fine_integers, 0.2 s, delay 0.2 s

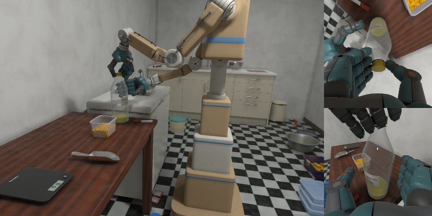R 613 49 968, 54 81 -24, 83 -56 0, 137, tips 0 -84 181, 43 79 184, 14 79 184, -14 79 184, -43 79 184. L 644 112 1099, 30 -30 -91, 66 75 -3, 38, tips 0 35 180, 43 -29 184, 14 -29 184, -14 -29 184, -43 -29 184. Camera 91 1483 1286, 18 -94 -27, -98 -19 3
61334,4932,96821,-18528,-9866,-14504,13658,0,-8357,18117,4273,7881,18405,1424,7881,18405,-1424,7881,18405,-4273,7881,18405,64401,11192,109910,9559,25603,-2496,3788,0,3511,17976,4273,-2857,18367,1424,-2856,18367,-1424,-2858,18368,-4273,-2856,18367

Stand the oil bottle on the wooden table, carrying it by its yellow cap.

64429,9585,95778,-18498,-9772,-14645,10497,0,-6755,18080,4273,6021,18369,1424,6021,18369,-1424,6021,18369,-4273,6021,18369,64432,11200,109784,10136,25760,-2381,7199,0,5256,17977,4273,-4600,18376,1424,-4600,18376,-1424,-5151,18276,-4273,-4600,18376
